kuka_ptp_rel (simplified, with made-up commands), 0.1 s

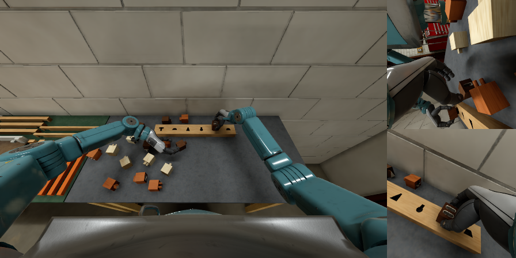R joints 33 12 -24 72 27 -57 27, 577 -133 71, -2 35 -93, 100 -3 -4, 34, tips 17 21 124, 20 69 125, 5 70 125. L joints 53 36 -80 68 132 -59 -165, 445 103 66, 41 -65 -64, 84 53 0, 51, tips 15 -14 124, 21 -80 125, 4 -80 125. Torso joints 432. Base. Camera 106 0 641, 61 0 -79, 0 -100 0

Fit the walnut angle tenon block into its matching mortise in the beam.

R: PTP_REL {A1 -0.07, A2 -0.08, A3 -0.03, A4 -0.51, A5 0.05, A6 0.52, A7 -0.21}
R: GRIP(19.3)
L: GRIP(50.8)
